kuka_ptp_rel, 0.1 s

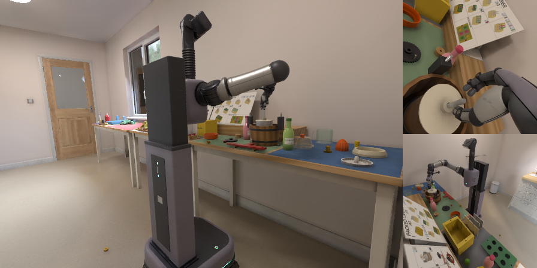R joints 123 63 65 104 -69 -54 -7, 510 -156 971, 0 3 -100, 72 69 2, 29, tips 13 19 104, 20 60 105, 6 61 105, -8 34 54. Torso joints 684. Base. Camera -587 -796 998, 66 74 -15, 74 -67 -3

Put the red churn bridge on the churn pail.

PTP_REL {A1 -1.25, A2 2.12, A3 -0.41, A4 2.86, A5 1.14, A6 0.14, A7 -5.74}
GRIP(46.8)
SET_thumb({thumb_x 0.1, thumb_y -2.2, thumb_z -0.1})
SET_index({index_x 0.0, index_y 1.4, index_z -0.1})
SET_middle({middle_x 0.0, middle_y 2.1, middle_z 0.0})
